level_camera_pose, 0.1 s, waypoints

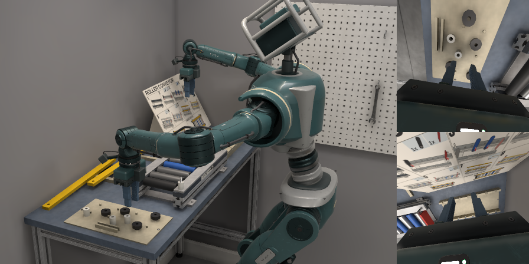R -33 566 2065, 0 100 1, 42 -1 91, 38. L -200 705 1316, 1 100 0, 43 -1 90, 32. Base. Camera 1586, 0 34 94, 100 -1 0
R492641766500600501542499591038 L450676579501600500543499590032 B500500500

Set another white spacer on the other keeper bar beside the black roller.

R492641766500600500541500591038 L447680577500600500541500591032 B500499500
